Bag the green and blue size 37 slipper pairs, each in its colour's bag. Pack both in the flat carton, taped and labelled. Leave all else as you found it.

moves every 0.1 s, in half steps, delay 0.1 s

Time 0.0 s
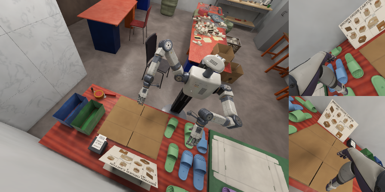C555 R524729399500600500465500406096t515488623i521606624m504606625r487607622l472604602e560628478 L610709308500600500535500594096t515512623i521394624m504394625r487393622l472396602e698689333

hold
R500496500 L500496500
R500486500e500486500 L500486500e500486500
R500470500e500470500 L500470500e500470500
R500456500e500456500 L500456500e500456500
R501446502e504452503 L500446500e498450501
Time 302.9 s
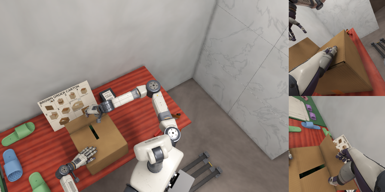C556 R412835431490599504408489537062t515511625i521587626m504589625r487590622l473589609e514792458 L400892369521594525438533429031t556396575i527356595m505345600r483355597l460378586e417861275

R467502548504540506500t500493499i500502499m500500499 Lm500504505
R461512556505540507500m500501500 Li500502502
R466532550504536504500m500502500 Lm500505506l500499498
R476552535502526501500
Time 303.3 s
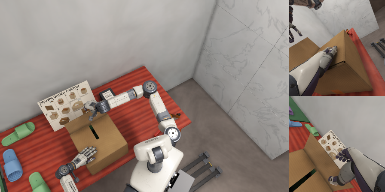C556 R405838441488599510423484562070t515505624i521589625m504590625r487590622l473589609e508793456 L400892369521594525438533429031t556396575i527356595m505345600r483355597l460377585e417861275

R494566508496516496500t500499500 Li500502503r500506507
R508560484491506491500 Lm499505506l500499499
R525540459487502485500e495502497 Lm499506506
R536516442485500481500 Li499503503r499505505e497494496
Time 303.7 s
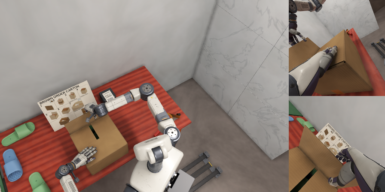C556 R407848439494600505425492566070t515504624i521589625m504590625r487590622l473589609e505798455 L400892369521594526438533429031t556396575i527356596m505345601r483355598l460377586e417861275

R543508432489500486500 Li499502502l499498498
R545516428 Li499503502m499506506r499505505
R545536428 Li500502502m499506507r499506505
R542548434i500494501m500499500 Li500503503
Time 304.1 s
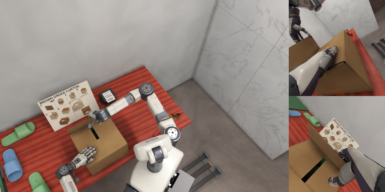C556 R416851425499600501425499567073t515504624i521594625m504591625r487590622l473589609e504797455 L400892369521594526438533429030t556396575i526357596m504346601r482356598l460377585e417860275

R537562440m500498500 Li500502503
R532572449i501493501
R525580459i501493501 Li500503504m500507507r500505505
R518582469m500499500 Li500503503
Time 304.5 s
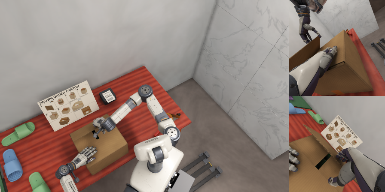C556 R423863415499600501425498567071t515504624i521590625m504589625r487590622l473589609e503804454 L400892369521594526438533429030t556396575i526356597m504346601r482356598l460377585e417860275

R511580479i500495500e490538493 Lm501507507
R507576486i500496500e494534495 Lr500505506
R504558493 Li501502503m501507508
R502532496m500501500 Li501503504
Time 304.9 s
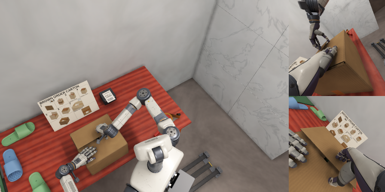C556 R425876412499600501425499566069t515504624i521587625m504590625r487590622l473590609e501810453 L400892369521594526438533429030t556396575i526357597m504346601r482356598l460377585e417861275

Ri500498500 Li501503503
Ri500499500 Li500502503r500505505
Ri500500501 Li500502503
R497496501498500499500i500501500m500499501 L498502495r500504504
